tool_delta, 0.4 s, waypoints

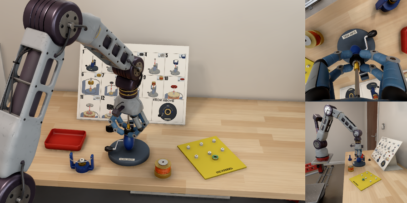R -70 864 1288, -1 100 0, -90 -1 44, 14, tips 19 -15 130, 18 15 131, -18 16 130, -18 -16 130. Camera 952, 1 50 87, 100 -1 0

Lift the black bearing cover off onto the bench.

R500500500500500500489t500505500i500493500m500499500r500500500
